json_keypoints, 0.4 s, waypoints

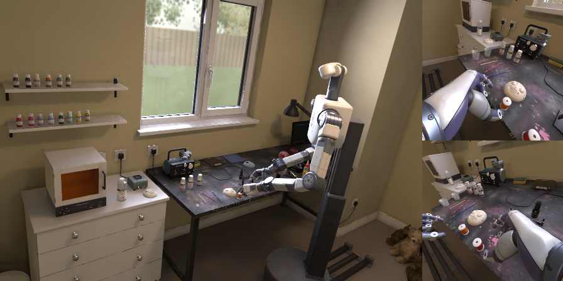R 405 -82 87, 28 64 -71, 91 -40 0, 39, tips 15 10 125, 15 84 126, 6 44 75, -10 40 66, -21 39 59. L 476 85 89, 30 -63 -71, -90 -43 0, 39, tips 15 -9 125, 15 -84 126, 6 -44 74, -10 -40 66, -22 -39 59. Base. Camera 476 2025 1097, 13 -93 -33, -98 -17 11
{"right": {"points": [371.3, -159.2, 172.6, 378.3, -70.4, 87.0, 432.6, -94.4, 87.1], "thumb": [15.2, 9.5, 124.7], "index": [14.8, 84.1, 125.5], "middle": [6.1, 43.7, 74.5], "ring": [-9.8, 39.9, 65.9], "little": [-21.5, 39.1, 59.4]}, "left": {"points": [439.5, 161.4, 174.1, 449.0, 72.5, 88.7, 502.6, 98.1, 88.7], "thumb": [15.2, -9.4, 124.7], "index": [14.7, -83.9, 125.5], "middle": [6.0, -43.6, 74.1], "ring": [-10.0, -40.2, 66.0], "little": [-21.6, -39.3, 59.1]}, "base": [0.0, 0.0, 0.000]}

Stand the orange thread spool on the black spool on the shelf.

{"right": {"points": [368.6, -155.9, 166.2, 375.9, -66.7, 80.9, 430.1, -90.9, 80.9], "thumb": [15.2, 9.3, 124.7], "index": [15.5, 84.5, 125.7], "middle": [5.9, 43.7, 74.2], "ring": [-9.9, 40.3, 66.2], "little": [-21.1, 39.0, 58.9]}, "left": {"points": [438.1, 162.2, 166.2, 448.3, 73.4, 80.7, 501.6, 99.1, 80.9], "thumb": [15.2, -9.2, 124.7], "index": [15.5, -84.3, 125.7], "middle": [6.3, -43.7, 74.7], "ring": [-10.1, -40.3, 65.9], "little": [-20.7, -38.7, 59.2]}, "base": [-0.1, 0.0, 0.000]}
